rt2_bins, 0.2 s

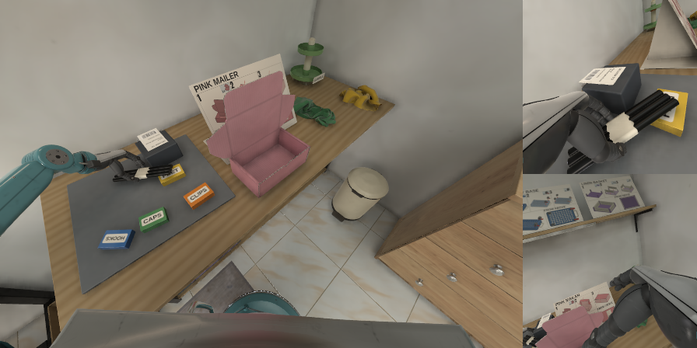R 609 -338 552, -7 82 -57, 100 9 0, 96, tips 15 -12 123, 21 106 124, 4 106 125. L 543 466 34, 0 -36 -93, -100 -9 4, 40, tips 15 -19 124, 21 -74 125, 4 -75 125. Base. Head 2 53. Camera 165 2 540, 61 2 -79, 3 -100 0

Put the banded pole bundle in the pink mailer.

0 128 128 128 128 128 128 0 128 128 128 128 128 128 128 128 128 128 128 128 128 128 128 188 128 128 128 128 130 128 129 129 128 128 128 128 128 128
